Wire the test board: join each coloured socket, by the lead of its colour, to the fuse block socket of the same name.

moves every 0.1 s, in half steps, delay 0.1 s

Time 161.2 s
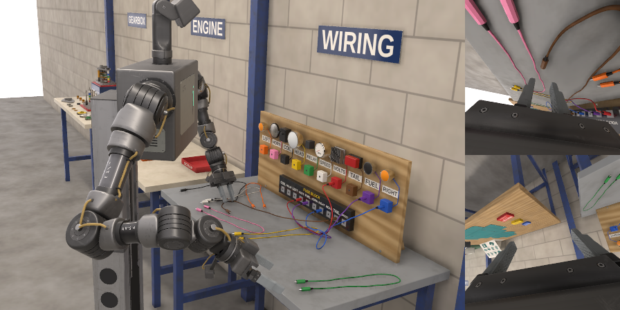C516 R533658540582557512485500599110e419635546 L502701782533576444586500551030e461585825

hold
hold
hold
L502506501500500500491
L502514501
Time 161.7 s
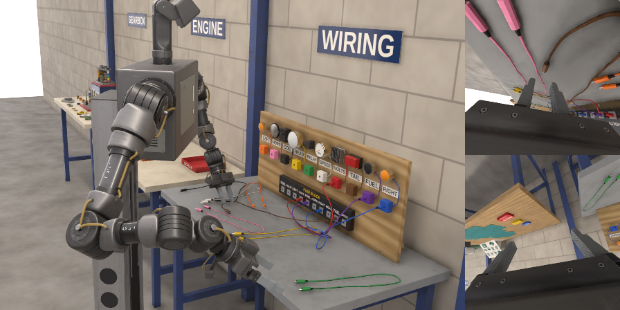C516 R533658539582557512485500599110e419635546 L501702782533577445586500551030e460587825

L502526501500498500500
L503534499
L501538498
L500534500
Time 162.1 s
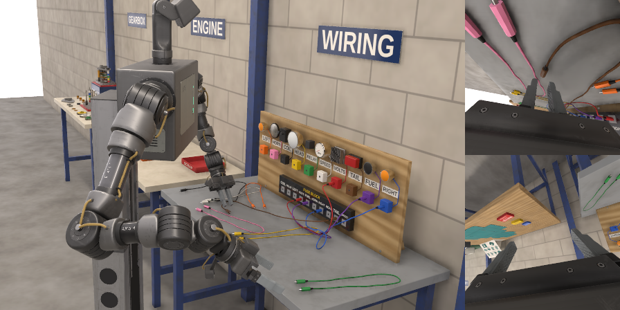C516 R533658540582557512485500599110e419635546 L501707783533576445586500551021e458592823

L500524500
L502514501
hold
hold
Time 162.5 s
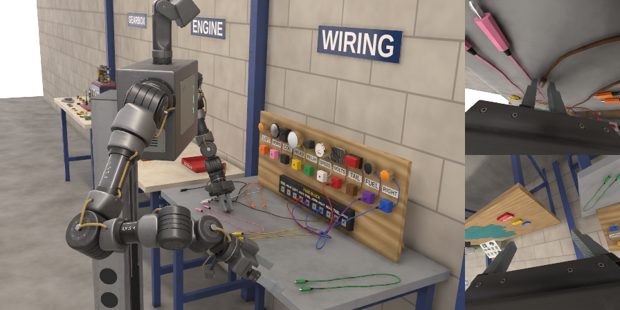C516 R533658540582557512485500599110e419635546 L501712782533576445586500551021e457597822

hold
L500500500500500500479
hold
hold
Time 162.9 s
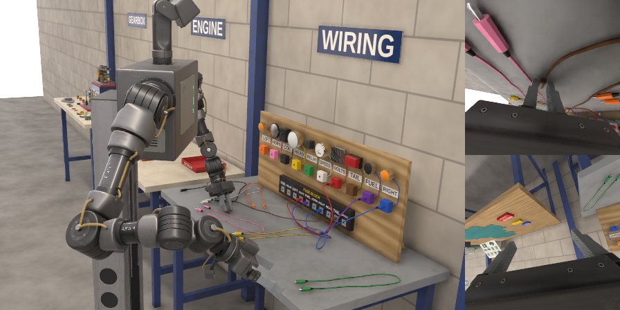C516 R533658540582557512485500599110e419635546 L501712782533577445586500551012e457597821

hold
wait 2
L500490500
L501478498
L509462496500498500500
